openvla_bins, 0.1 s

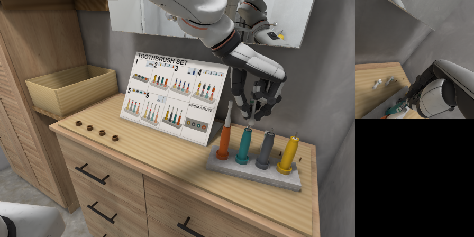R 200 -17 542, 9 88 47, 99 -13 5, 0, tips 21 56 176, 33 72 177, 9 80 178, -15 61 79, -31 59 72. Camera 455, 2 -87 -49

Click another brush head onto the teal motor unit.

128 130 129 128 128 128 0 128 128 128 128 128 128 128 128 128 128 128 128 128 128 128
